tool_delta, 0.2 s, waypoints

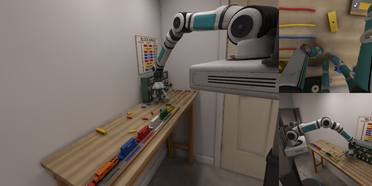R 130 340 1079, -3 99 -17, -99 -5 -13, 26, tips 0 -21 147, 112 -37 129, 12 17 147, -12 17 147, -115 -37 127. Base. Camera 370, -2 24 97, 100 9 0

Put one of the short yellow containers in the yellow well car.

R507491501500501500501t500501500i500500500m500500500r500500500l503500502 B500500500
